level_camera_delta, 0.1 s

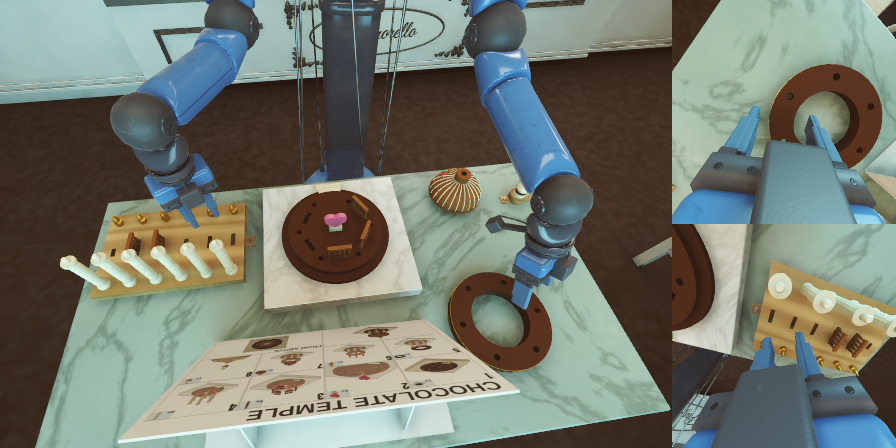R -255 518 346, 1 100 0, -81 0 -59, 32. L 386 596 226, 21 94 -27, -79 0 -61, 66. Base. Camera 635, 0 85 53, 100 -1 0

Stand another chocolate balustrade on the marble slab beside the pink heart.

R460502498501518501500 L500500500 B500500500
